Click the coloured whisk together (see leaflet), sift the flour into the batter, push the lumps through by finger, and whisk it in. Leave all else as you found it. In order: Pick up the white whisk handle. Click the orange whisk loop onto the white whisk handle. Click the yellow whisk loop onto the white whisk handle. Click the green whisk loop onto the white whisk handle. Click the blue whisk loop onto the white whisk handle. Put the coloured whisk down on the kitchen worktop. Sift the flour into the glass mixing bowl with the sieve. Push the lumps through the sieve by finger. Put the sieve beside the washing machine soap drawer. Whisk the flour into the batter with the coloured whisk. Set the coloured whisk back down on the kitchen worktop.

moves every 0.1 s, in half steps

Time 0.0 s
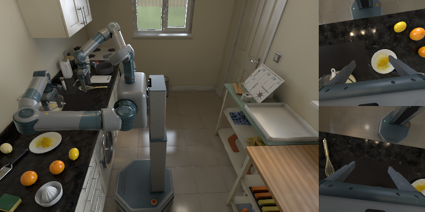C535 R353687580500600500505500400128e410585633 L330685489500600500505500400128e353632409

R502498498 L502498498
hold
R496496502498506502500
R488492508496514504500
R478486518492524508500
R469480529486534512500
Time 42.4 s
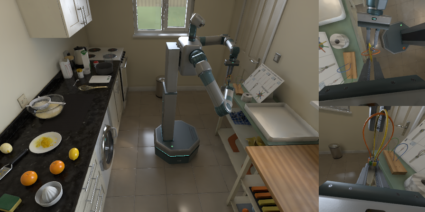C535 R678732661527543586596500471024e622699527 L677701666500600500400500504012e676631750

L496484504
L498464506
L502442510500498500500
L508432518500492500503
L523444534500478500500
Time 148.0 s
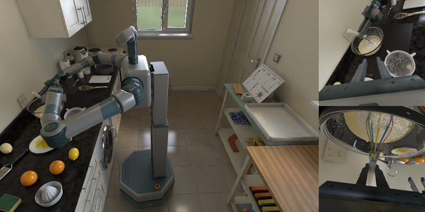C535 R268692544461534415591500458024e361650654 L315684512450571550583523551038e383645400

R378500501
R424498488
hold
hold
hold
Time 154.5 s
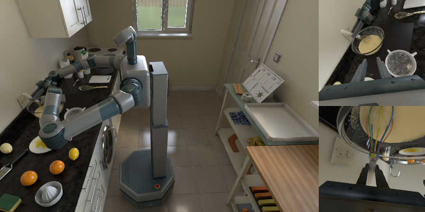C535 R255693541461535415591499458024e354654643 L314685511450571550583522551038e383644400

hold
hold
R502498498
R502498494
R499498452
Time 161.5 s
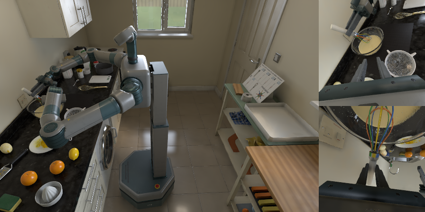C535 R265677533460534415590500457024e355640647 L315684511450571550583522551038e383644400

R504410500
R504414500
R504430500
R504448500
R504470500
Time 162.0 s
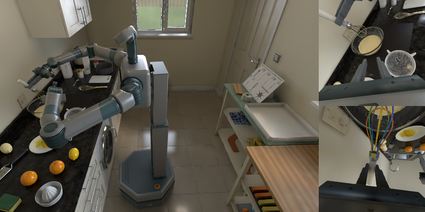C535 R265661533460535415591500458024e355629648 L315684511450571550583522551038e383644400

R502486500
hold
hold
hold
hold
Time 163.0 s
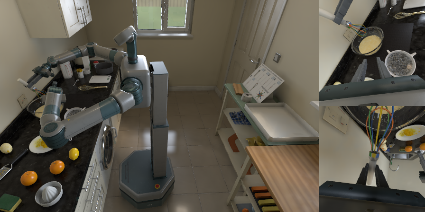C535 R265659533460534415591500458024e356628648 L315684511450571550583522551038e383644400

R508498514504498510500
R513498532510494522500
R519500562519490540500
R526502583525484555500
R530506603530480569500
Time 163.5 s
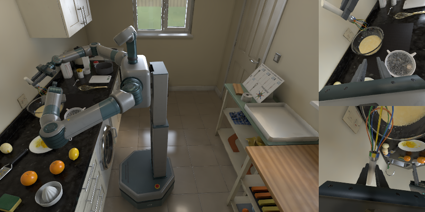C535 R268660545457534416589528466024e361630655 L315684511450571550583522551038e383644400

R530512615534478573500
R529526623536480575500
R527538627536480575500
R525552631538482575500
R521556634538482573500
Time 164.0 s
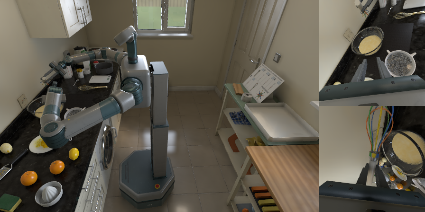C535 R273668573451530418560579493024e377645672 L315684511450571550583522551038e383644400

R517554636540482573500
R511550638542482575500
R507544640544484575500
R503538640544486575500
R497534636546486575500
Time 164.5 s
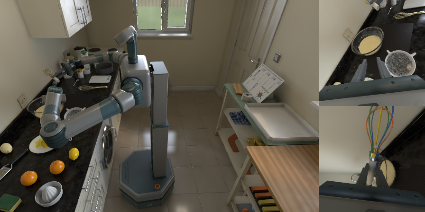C535 R274679604446526420507596526024e393656680 L315684511450571550583522551038e383644400

R493534630548486575500
R487534622548486575500
R483536616550486575500
R478536608550488573500
R476538599552490573500
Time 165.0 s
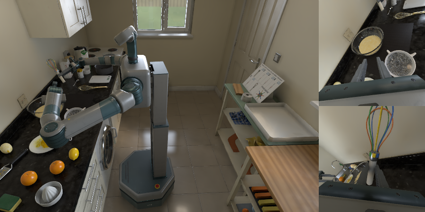C535 R270687632440522423453569555024e396665679 L314684511450571550583522551038e383644400

R472540585552490571500
R470542571554490571500
R469546557551492567500
R471554547547494561500
R479566532537496547500
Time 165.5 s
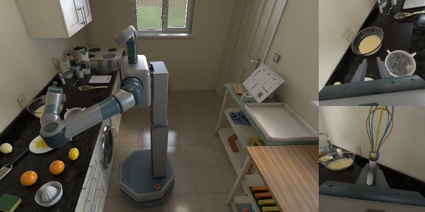C535 R263699647435518426427513567024e389674671 L314684511450571550583522551038e383644400

R484574520525496531500
R492574506512498516500
R498568500506500506500
R502552496
R504536496
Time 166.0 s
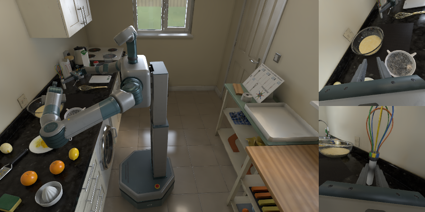C535 R262714649434517427426500567024e380680661 L314684511450571550583522551038e383644400

R504520496
R504510496
hold
hold
R504498498
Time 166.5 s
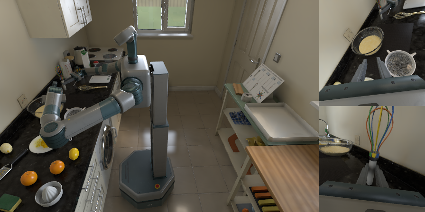C535 R261716649434517427426500567024e378680659 L315684511450571550583522551038e383644400

hold
hold
hold
hold
hold
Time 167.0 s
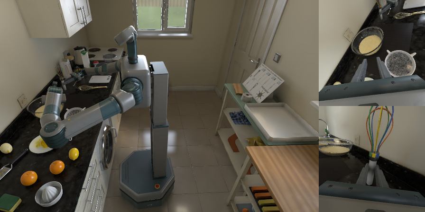C535 R261716649434517427426500567024e377680658 L315684511450571550583522551038e383644400

hold
R504498496500500500510
hold
hold
hold
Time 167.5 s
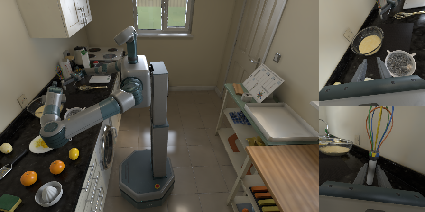C535 R261717649434517427426501567034e377680658 L314685511450571550583522551038e383644400

R506494498502500502512
hold
R504496498500500500500
hold
R506496498
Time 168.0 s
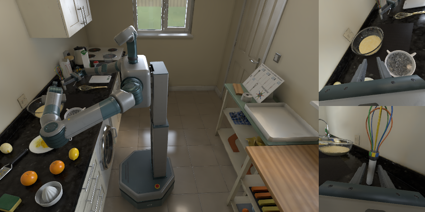C535 R261717649434517427426500567046e377680658 L315684511450571550583522551038e383644400

R512494504
R522488514
R535484527
R545476539
R551466549
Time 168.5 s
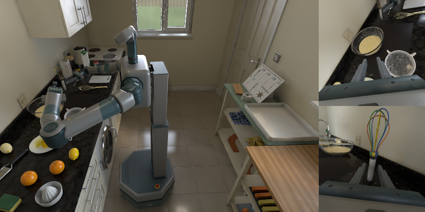C535 R267714655434517427426500567046e382680663 L315684511450571550583522551038e383644400

R553448553
R555428553
R555416551
R553406549
R547416541
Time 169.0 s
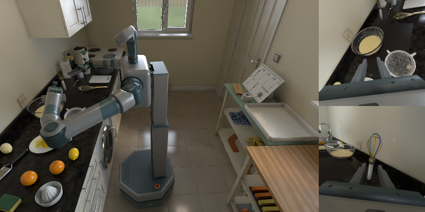C535 R278698667434517427426500567046e396674676 L315684511450571550583522551038e383644400

R537432531
R524458517
R512478508
hold
hold
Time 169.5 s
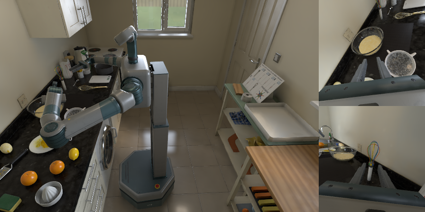C535 R281692671434517427426500567046e401669680 L314684511450571550583522551038e383644400

R504496496
hold
hold
hold
hold
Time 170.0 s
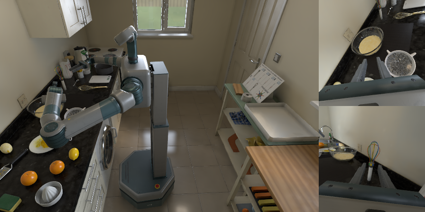C535 R281692671434517427426500567046e401669680 L315684511450571550583522551038e383644400

hold
hold
hold
hold
hold
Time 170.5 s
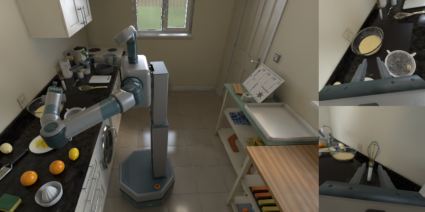C535 R281692671434517427426500567046e401669680 L315684511450571550583522551038e383644400

hold
hold
hold
hold
hold
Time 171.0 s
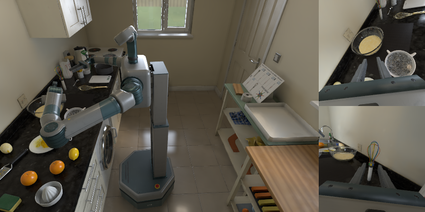C535 R281692671434517427426500567046e401669680 L315684511450571550583522551038e383644400

done
